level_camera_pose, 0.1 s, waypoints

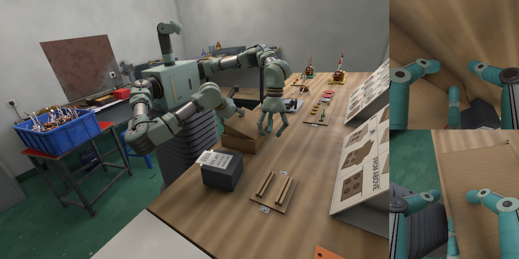R 126 358 780, 44 67 60, 18 59 -79, 46, tips 0 -31 146, 25 14 145, -29 16 147. L 255 410 677, -15 97 -19, 72 -3 -69, 46, tips 0 31 147, 27 -16 147, -26 -15 147. Base. Camera 472, -7 46 89, 99 16 0
R532590445544567560518559421046t500500500i500500500m500500500 L564603419485597481572497431046t500500500i500500500m500500500 B500500500

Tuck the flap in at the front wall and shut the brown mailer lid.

R530590446544567560517559421045i500505501m506502498 L564603419485597481572498431046
